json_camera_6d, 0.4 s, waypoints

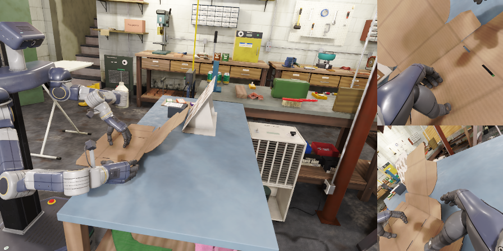R -261 141 920, -26 -5 97, 96 6 26, 96, tips 15 -12 123, 21 106 124, 4 106 125, -12 107 122, -28 103 103. L -340 88 1173, -10 92 38, -99 -14 8, 50, tips 15 -15 125, 21 -81 125, 4 -79 125, -13 -80 122, -27 -82 109. Base. Camera 575, 7 -92 -38
{"right": {"position": [-0.261, 0.141, 0.920], "rotation": [0.068, -0.997, -0.031, 0.964, 0.057, 0.260], "gripper": 0.096, "thumb": [0.015, -0.012, 0.123], "index": [0.021, 0.106, 0.124], "middle": [0.004, 0.106, 0.125], "ring": [-0.012, 0.107, 0.122], "little": [-0.028, 0.103, 0.103]}, "left": {"position": [-0.340, 0.088, 1.173], "rotation": [-0.128, 0.370, -0.920, -0.987, -0.137, 0.082], "gripper": 0.050, "thumb": [0.015, -0.015, 0.125], "index": [0.021, -0.081, 0.125], "middle": [0.004, -0.079, 0.125], "ring": [-0.013, -0.080, 0.122], "little": [-0.027, -0.082, 0.109]}, "base": [0.000, 0.000, 0.000]}

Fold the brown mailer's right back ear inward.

{"right": {"position": [-0.259, 0.143, 0.921], "rotation": [0.069, -0.997, -0.020, 0.963, 0.062, 0.261], "gripper": 0.090, "thumb": [0.015, 0.001, 0.124], "index": [0.021, 0.094, 0.125], "middle": [0.004, 0.097, 0.125], "ring": [-0.012, 0.098, 0.122], "little": [-0.028, 0.096, 0.107]}, "left": {"position": [-0.341, 0.093, 1.177], "rotation": [-0.128, 0.376, -0.918, -0.984, -0.164, 0.070], "gripper": 0.061, "thumb": [0.015, -0.007, 0.125], "index": [0.021, -0.087, 0.126], "middle": [0.004, -0.093, 0.126], "ring": [-0.013, -0.088, 0.122], "little": [-0.027, -0.090, 0.109]}, "base": [0.000, 0.000, 0.001]}
